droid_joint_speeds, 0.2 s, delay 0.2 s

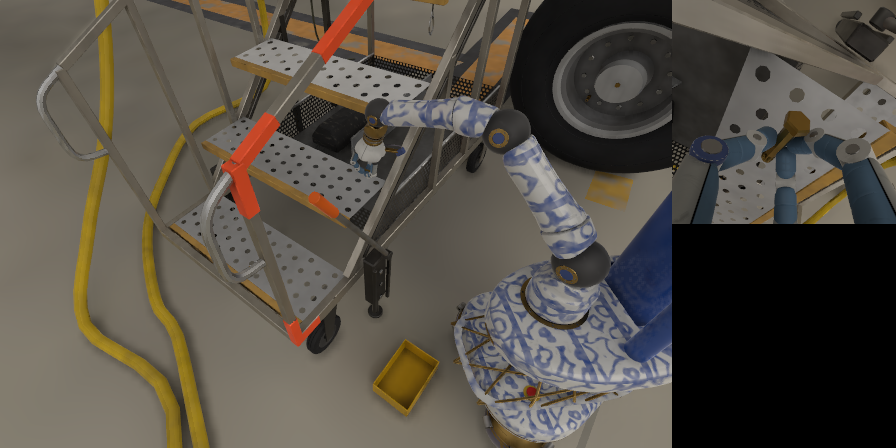R joints 58 42 19 65 -19 61 -84, 476 -480 696, 13 -24 -96, 70 71 -8, 8, tips 0 -15 146, 8 7 143, -8 7 144. Torso joints 198. Camera 592 448 1483, 0 -67 -74, -99 9 -8

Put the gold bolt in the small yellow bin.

[0.27, -0.63, 0.17, 0.99, 0.19, -0.28, -0.36, 1.00, 0.000, 0.000, 0.000, 0.000, 0.000, 0.000, 0.000, 0.000, 0.000, 0.000]
